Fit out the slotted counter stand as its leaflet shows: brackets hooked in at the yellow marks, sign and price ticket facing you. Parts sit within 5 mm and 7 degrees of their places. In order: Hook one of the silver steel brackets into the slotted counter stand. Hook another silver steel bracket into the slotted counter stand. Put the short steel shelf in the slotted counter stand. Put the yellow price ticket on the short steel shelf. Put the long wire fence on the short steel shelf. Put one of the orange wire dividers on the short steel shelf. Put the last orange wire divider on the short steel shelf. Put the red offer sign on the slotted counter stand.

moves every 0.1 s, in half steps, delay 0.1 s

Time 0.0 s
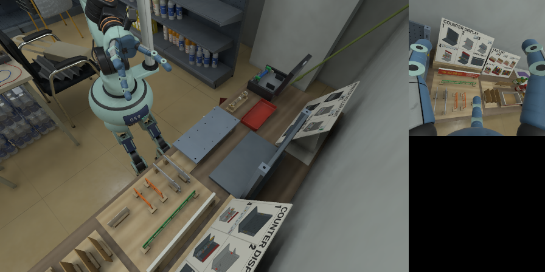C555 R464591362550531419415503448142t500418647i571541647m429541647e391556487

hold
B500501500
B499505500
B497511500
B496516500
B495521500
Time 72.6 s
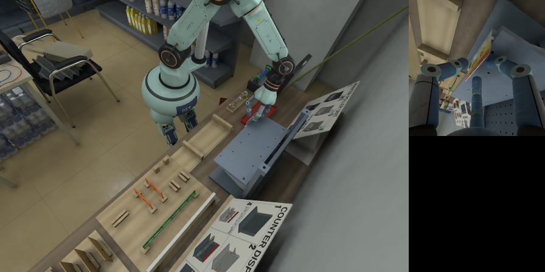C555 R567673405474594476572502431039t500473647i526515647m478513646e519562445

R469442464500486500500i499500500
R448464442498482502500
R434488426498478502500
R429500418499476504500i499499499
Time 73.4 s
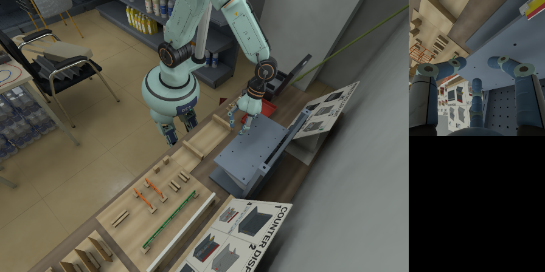C555 R542666375477593471590509457040t500472647i525514646m476514647e505557441

R429504418505476509500
R431502420505478507500
R429502418503478508500
R429502418501476506500
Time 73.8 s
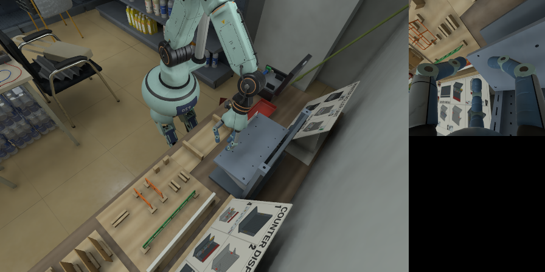C555 R526667358476593472595516474040t500472647i525514646m476514647e501558435

R429502420501476506500
R427502421503476508500
R429504418503476508500
R431504418501476506500
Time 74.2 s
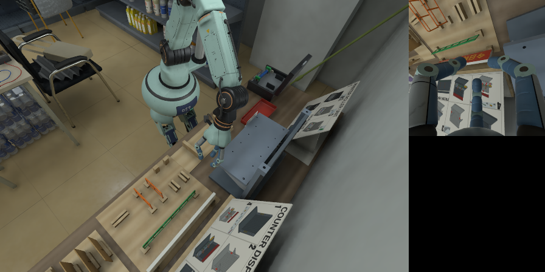C555 R510667340478593470597521493040t500472647i525514646m476514647e498561427

R431502418501476506500
R429506420501476506500
R431514420501476506500
R431528422503478506500
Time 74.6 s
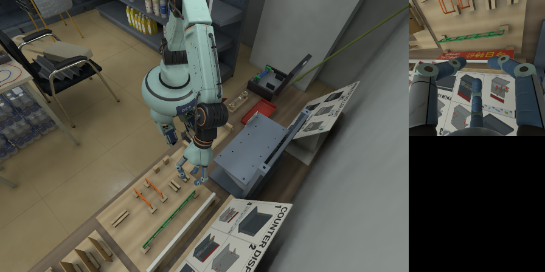C555 R495669323480593468596525511040t500472647i525514646m476514647e493567416

R438546429503480506500
R450568444501484506500
R464584458499488504500
R476592473500492502500
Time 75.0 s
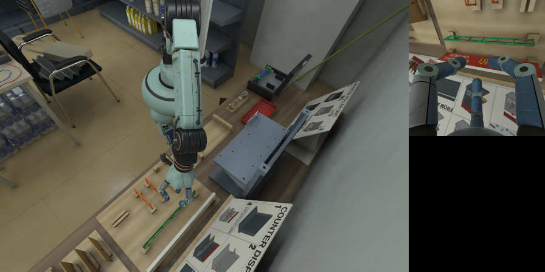C555 R483682310481593468593528524040t500472647i525514646m476514647e489577403

R490588485
R497570494498498500500
R500550500
R500524502
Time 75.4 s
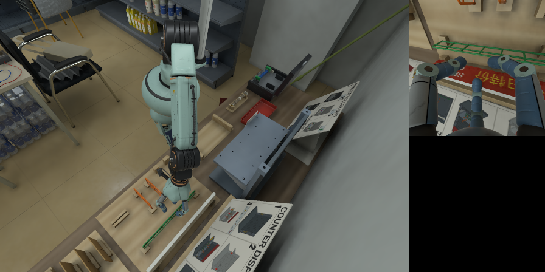C555 R482698308481593468592528526040t500472647i525514646m476514647e489585396

hold
hold
R502520500t500505500i496498500m504497500
R502542500
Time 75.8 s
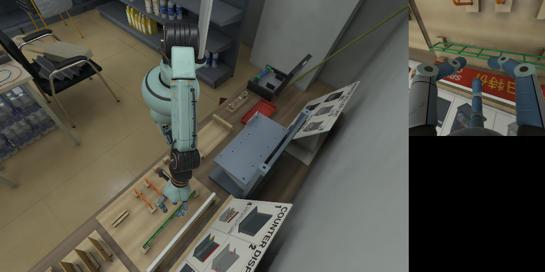C555 R482700308481593467592528526038t500473647i524514646m477514647e489587395

R502548498t500505500m504497500
R500540500t500505500i496498500m504498500
R500532500t500505500m504498500
R500526500t500505500i496498500m504498500
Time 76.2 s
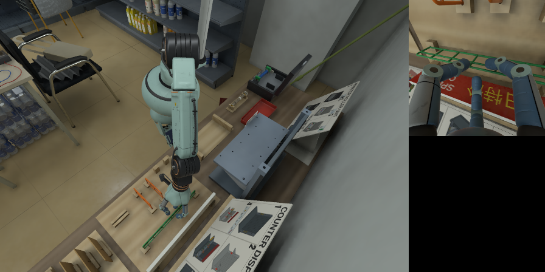C555 R482709308481593467593528526026t500480647i519511646m482510647e490592392

R500516500t500505500i496498500m504498500
Rt500505500i496498500m504498500
Rt500505500i496498500m505498500
Rt500505500i496498500m505497500
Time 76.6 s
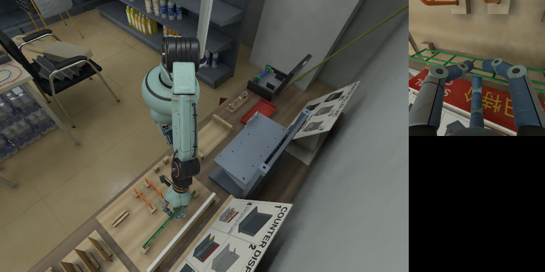C555 R482711308481593467592528526015t500487647i515509646m486508647e490593391

Rt500505500i496498500m505497500
Rt500505500i496497500m505497500
Rt500505500i496497500m505497500
Rt500505500i496497500m505497500
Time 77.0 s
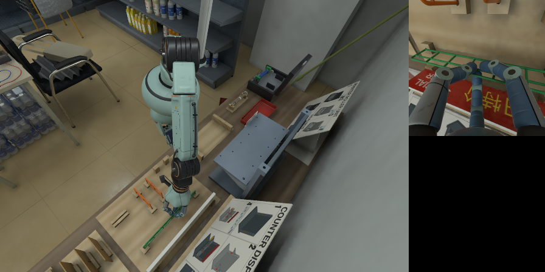C555 R482711308481593467592528526004t500493647i511506647m491505647e490593391

Ri495498500m501499499
Ri495498500
Rt500502499i494497499
Rt500512493i486493491m516491491
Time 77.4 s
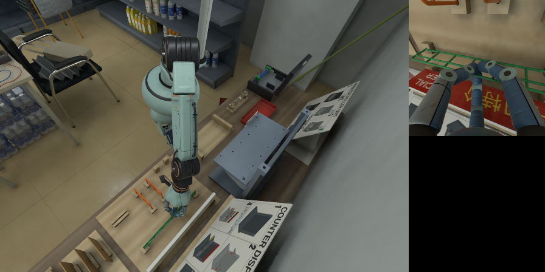C555 R482711308481593467592528526001t500494648i508504648m491505647e490593391

R500500500t500521486i475486480m528484480
R500498500t500528480i468482469m534480470
R500488500t500527480i469482471
R502474500
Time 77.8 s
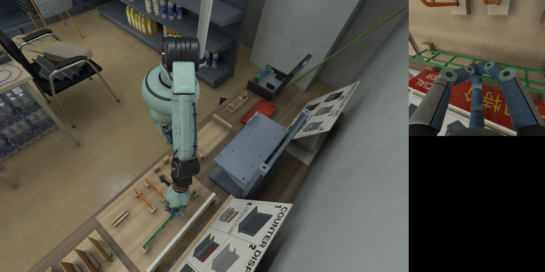C555 R482710308481593468593528526000t500496647i506504646m494504646e490592391

R502462500
R500458502
R500460502
R500468500
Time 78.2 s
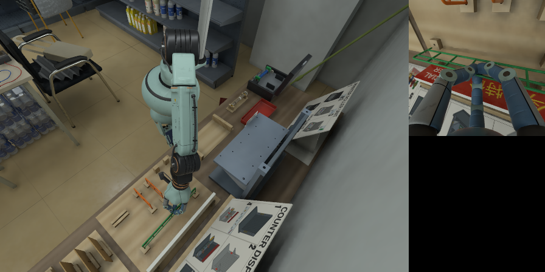C555 R482702308481593467593528526000t500496646i506504646m495504646e489588395

R500480498
hold
hold
hold
R500476500
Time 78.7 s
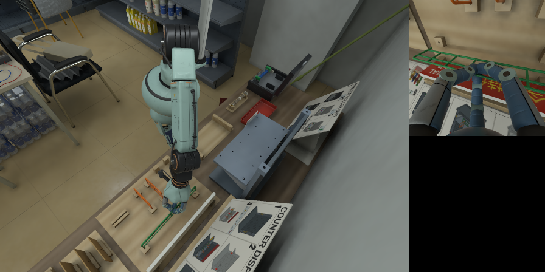C555 R482700308481593467592528526000t500496646i506504646m495504646e489586395

R500448502
R503424506500500502500
R507410509
R516402518
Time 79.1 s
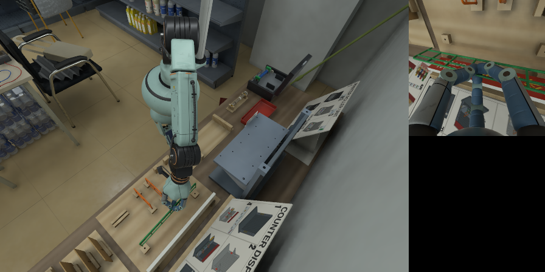C555 R482687309480592467592529526000t500496646i506504646m495504646e489579402

R526402529
R540412543
R550424556
R559440565
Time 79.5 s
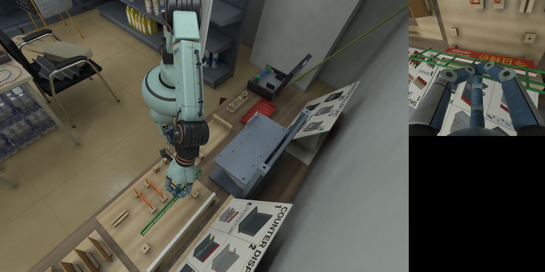C555 R489667316480592467592529526000t500496646i506504646m495504646e491567415

R566458572500500500500
R571472578
R571484580500502500500
R573492579
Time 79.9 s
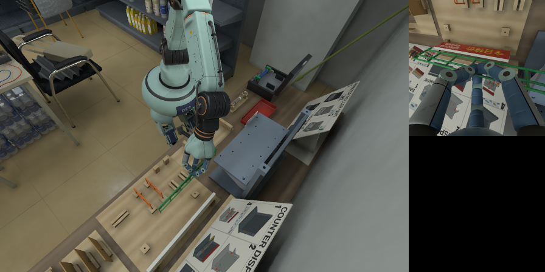C555 R504658332480592466592529525000t500496646i506504646m495504646e495559429

R573496579
R573498581
R573498581
R573496579500500498500
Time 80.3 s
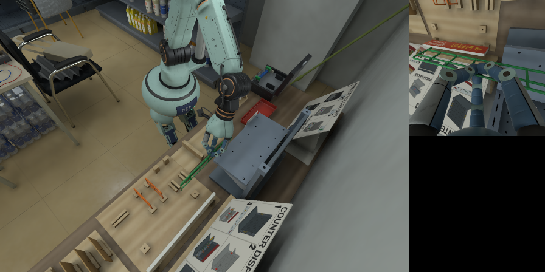C555 R519657350480592466592530524000t500496646i506504646m495504646e497556438

R573496581
R573496581
R573496581
R573498581500500500500
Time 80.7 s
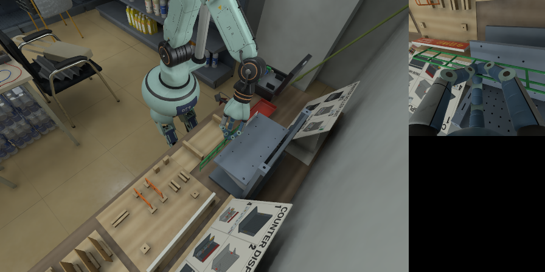C555 R535656367480592465593529524000t500496646i506504646m495504646e498554445

R571500580
R563514568
R554530558
R531538534
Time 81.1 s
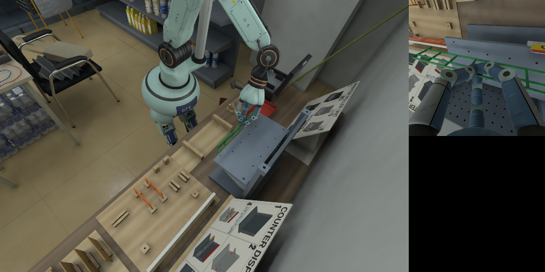C555 R550658383480591464592530524000t500496646i506504646m495504646e503554448

R512538513
R502524502
hold
hold
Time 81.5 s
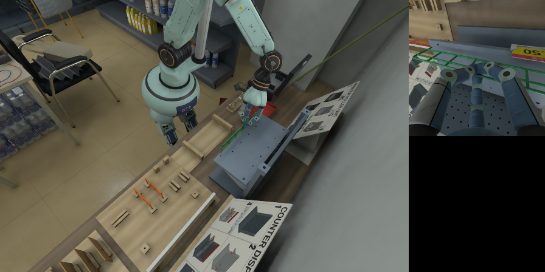C555 R552664386480591465592530524000t500496646i506504646m495504646e506556446

hold
R500508500
R500516502
R500518502
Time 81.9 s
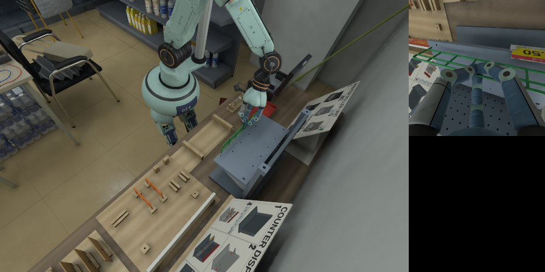C555 R552666386480591465593529524000t500496646i506504646m495504646e506556446

R500514502500498502500
R500508500
R500502500
hold
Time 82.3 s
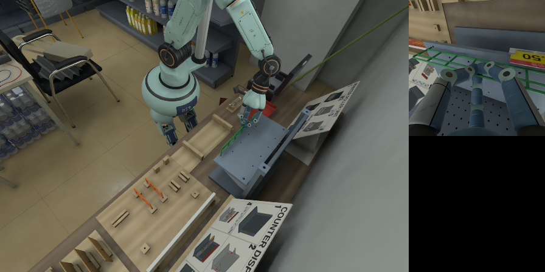C555 R552668387479591465592530525000t500496646i506504646m495504646e508557445

hold
R500508500
R500516500
R500520500
R500518500
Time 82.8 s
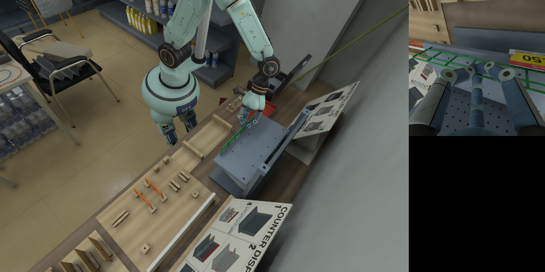C555 R552670387480591465592530525000t500496646i506504646m495504646e509557444

R500512500
hold
hold
Rt500514491i483490488m518489487
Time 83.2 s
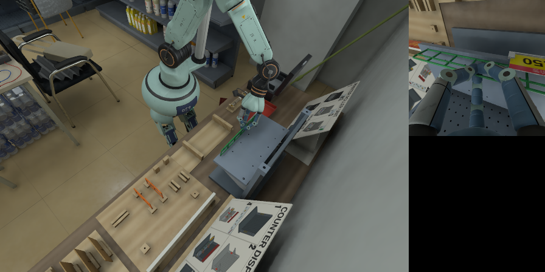C555 R552672387480591465592530525000t500496647i506503646m494504647e510558444

Rt500501500i499500500m501500500
Rt500498500i502501500m498501500
Rt500496500i503502500m497502500
Rt500489499i507505499m492505499
Rt500482499i516510500m481511499
Rt500481499i516509500m482510499
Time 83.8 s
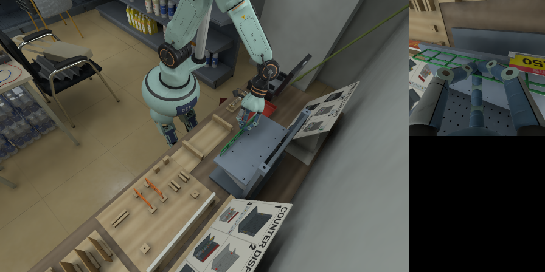C555 R552672387480591465592530525011t500487647i512507646m488507646e510558444

Rt500488500i510505500m490505500
Ri503502500
Rm501499501
hold
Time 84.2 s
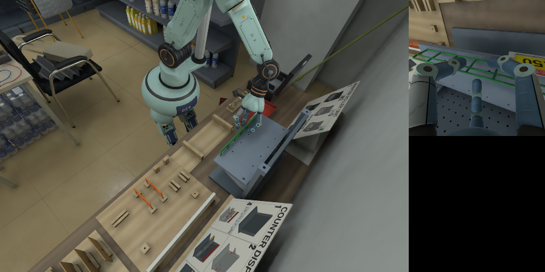C555 R552672387480591465592530525041t500472646i524514646m475514646e510558444

hold
hold
hold
hold
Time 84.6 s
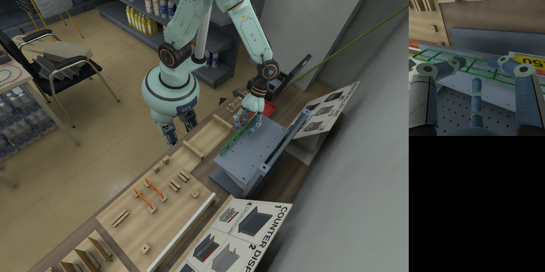C555 R552672387480591465592530525040t500472646i524514646m476514647e510558444

R503478506
R502454512
R487436510501504496500
R470430500503506492500
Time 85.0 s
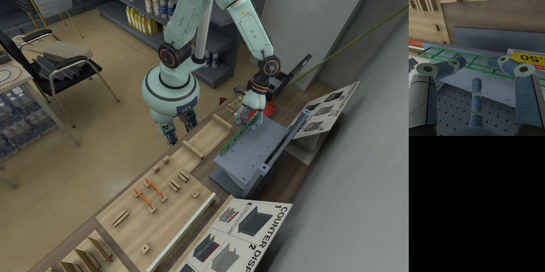C555 R552666388480591465592530525040t500472646i524514646m476514647e504555447

R439460482502510488500
R415498465504512485500
R408520456504514483500
R409528453504514483500
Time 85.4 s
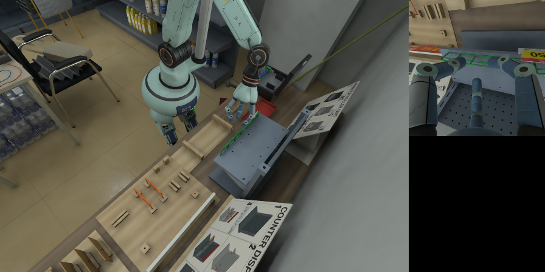C555 R538660383487594469597519518040t500472646i524514646m476514647e493551451

R411532455502512486500
R409534453502512486500
R409532453502514486500
R407532454502514486500
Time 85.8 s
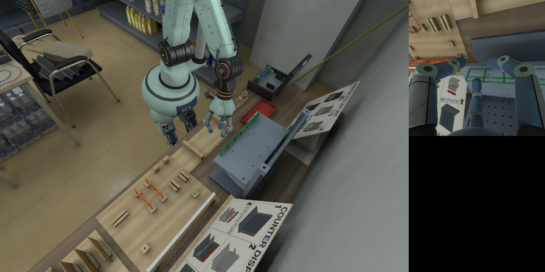C555 R519667373496596473599506509040t500472646i524514646m476514647e490551449

R408534456504512485500
R407534454504514485500
R407534454502514486500
R407534454502512486500
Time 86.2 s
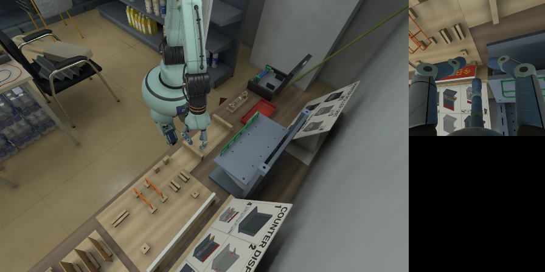C555 R499675364505597476600494498040t500472646i524514646m476514647e487554439

R408534456502512486500
R408534456502512486500
R410534457504512487500
R410534457504514485500
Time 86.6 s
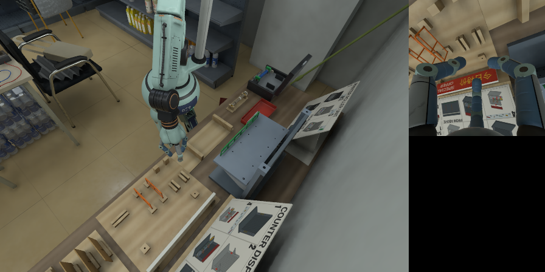C555 R479682354515596478598482489040t500472646i524514646m476514647e479559425

R409534455502514486500
R412532457502512486500
R418532460502512486500
R429530465502512488500
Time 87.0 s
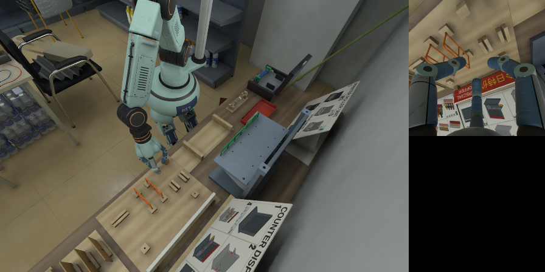C555 R460689344524595479593471478040t500472646i524514646m476514647e466568412

R452530474501508494500
R480528482500504498500
R497516490
R500506498500500500500
